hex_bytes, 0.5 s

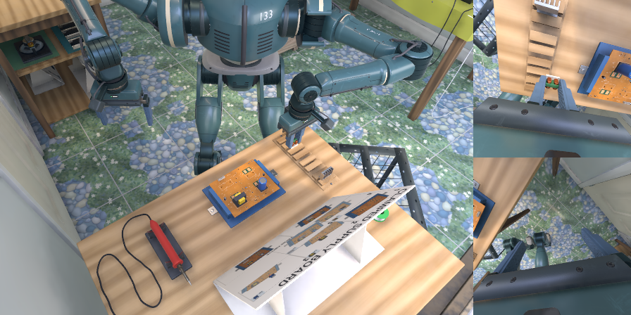R -282 656 618, 0 100 0, -100 0 0, 110. L 182 766 644, 0 100 0, -81 0 -58, 25. Base. Camera 852, 1 80 60, 100 -1 0

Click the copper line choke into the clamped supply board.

8008008008008008000007C1D807DB800800800E2D800800800
